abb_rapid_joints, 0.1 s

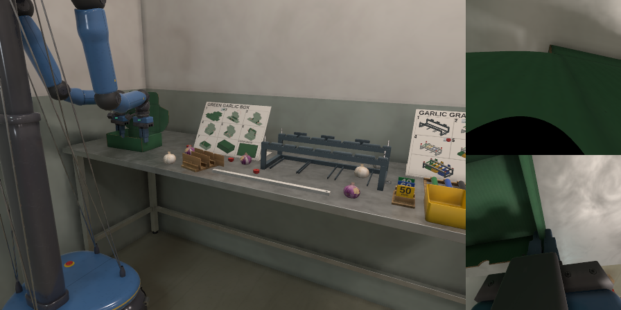R joints -20 4 88 0 -93 17, 435 -87 62, 0 -1 -100, 5 -100 1, 9. L joints -10 13 74 -4 -88 13, 500 157 44, 0 8 -100, 5 -100 -8, 13. Torso joints 821. Base. Camera -747 -1230 435, 85 45 -27, 47 -88 1
T_ROB_R: MoveAbsJ [-19.9,4.1,88.5,-0.2,-93.0,17.3], vmax, fine, tool0;
T_ROB_R: g_MoveTo 8.7;
T_ROB_L: MoveAbsJ [-10.0,12.6,74.3,-4.2,-88.0,12.8], vmax, fine, tool0;
T_ROB_L: g_MoveTo 13.2;
Set_torso [821.3];
Set_base [0.0,0.0,0.0];

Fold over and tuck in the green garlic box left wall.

T_ROB_R: MoveAbsJ [-19.9,4.4,87.0,0.2,-91.7,16.9], vmax, fine, tool0;
T_ROB_R: g_MoveTo 0.0;
T_ROB_L: MoveAbsJ [-10.3,13.7,70.0,-5.8,-85.7,13.8], vmax, fine, tool0;
T_ROB_L: g_MoveTo 6.6;
Set_torso [820.0];
